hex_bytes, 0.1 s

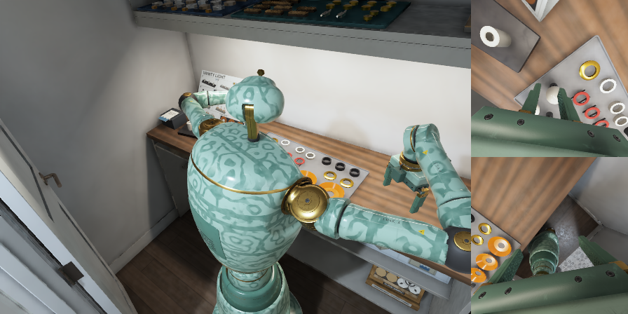R 436 685 597, -1 100 -1, 24 -1 -97, 110. L 0 830 1226, 0 100 -1, 100 0 -8, 34. Base. Camera 1772, -7 63 78, 99 10 0

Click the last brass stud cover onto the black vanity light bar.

8008008008008008000007238A981380380E7C5B11800800800
